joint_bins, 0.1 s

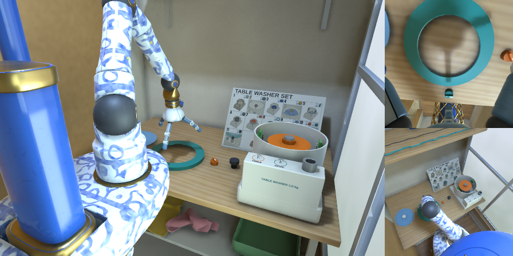R joints -36 33 -32 124 43 25 83, 464 61 106, 14 2 -99, -39 -92 -7, 142, tips 0 -108 128, 95 55 129, -95 55 129. Torso joints 589. Base. Camera -396 -437 569, 83 40 -39, 43 -90 0

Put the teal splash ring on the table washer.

128 129 128 127 128 128 128 255 128 131 131 125 126 130 131 126 130 128 128 128 128
